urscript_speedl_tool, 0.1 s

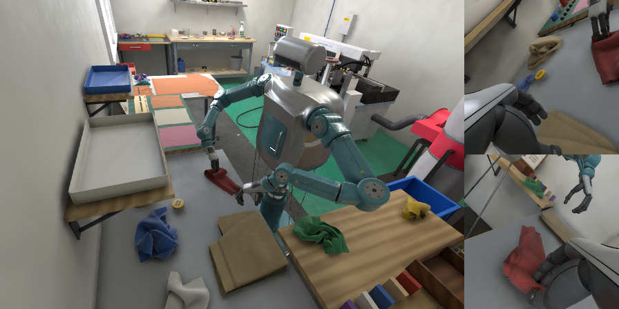R -41 833 968, 8 98 -18, 40 -20 -89, 17, tips 15 31 125, 21 62 126, 4 64 125. L 128 717 634, 0 100 0, 99 0 -12, 45, tips 15 -17 124, 21 -77 126, 4 -77 125. Base. Camera 860, 4 59 80, 100 -7 0

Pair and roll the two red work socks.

speedl(in_tool([-0.001, 0.018, -0.008, 0.41, 0.01, 0.00]), a=5) # right
rq_move(238) # right
set_thumb([0.000, 0.014, 0.005]) # right
set_index([0.000, -0.014, 0.005]) # right
set_middle([0.000, -0.015, 0.000]) # right
speedl(in_tool([0.000, 0.000, 0.000, 0.00, 0.00, 0.00]), a=5) # left
rq_move(135) # left
set_thumb([0.000, 0.000, 0.000]) # left
set_index([0.000, 0.000, 0.000]) # left
set_middle([0.000, 0.000, 0.000]) # left
set_base([0.000, 0.000, 0.00])
